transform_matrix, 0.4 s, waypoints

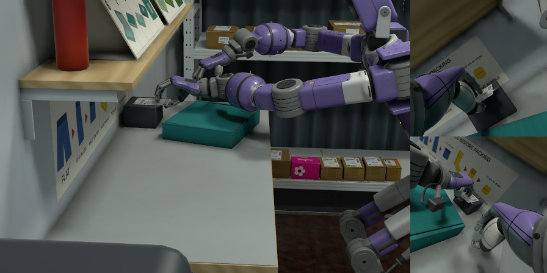R 663 -245 88, 24 9 -97, 91 32 26, 20, tips 15 29 124, 21 64 125, 4 64 125, -13 65 122. L 791 -99 80, 71 -4 -71, -71 5 -71, 20, tips 15 -29 124, 21 -65 125, 4 -65 125, -12 -65 122. Base. Camera 514 1906 655, 6 -94 -33, -100 -7 1
right matrix: -0.330 0.912 0.242 0.663 0.944 0.318 0.089 -0.245 0.004 0.258 -0.966 0.088; gripper: 0.020; thumb: 0.015 0.029 0.124; index: 0.021 0.064 0.125; middle: 0.004 0.064 0.125; ring: -0.013 0.065 0.122
left matrix: -0.062 -0.705 0.706 0.791 -0.998 0.047 -0.042 -0.099 -0.004 -0.707 -0.707 0.080; gripper: 0.020; thumb: 0.015 -0.029 0.124; index: 0.021 -0.065 0.125; middle: 0.004 -0.065 0.125; ring: -0.012 -0.065 0.122
base: 0.000 0.000 0.000

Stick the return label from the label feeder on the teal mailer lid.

right index: 0.021 0.065 0.125
left matrix: -0.062 -0.697 0.715 0.790 -0.998 0.045 -0.043 -0.099 -0.002 -0.716 -0.698 0.085; gripper: 0.010; thumb: 0.015 -0.035 0.124; index: 0.021 -0.060 0.125; middle: 0.004 -0.059 0.125; ring: -0.012 -0.059 0.122
